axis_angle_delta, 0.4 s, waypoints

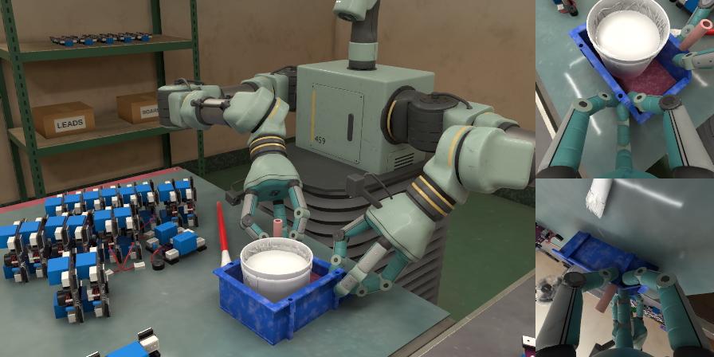R 474 262 45, 33 63 -70, -94 32 -15, 9, tips 0 -19 144, 7 1 137, -10 5 143. L 465 374 38, 54 -39 -75, -16 -92 36, 6, tips 0 11 142, 7 -12 144, -5 -6 138. Camera 894 759 410, -58 -73 -36, -79 62 0

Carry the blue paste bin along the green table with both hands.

right position: 0.2 -0.5 -0.4; rotation: 0.97 -0.22 0.02 0.9; gripper: 1.8; thumb: 0.0 -0.5 0.1; index: 0.4 0.3 0.1; middle: -0.4 0.3 0.1
left position: 0.0 0.1 0.0; rotation: -0.54 0.20 -0.82 1.2; gripper: 6.2; thumb: 0.0 2.7 0.5; index: 3.0 -0.9 0.3; middle: -3.1 -1.4 0.9
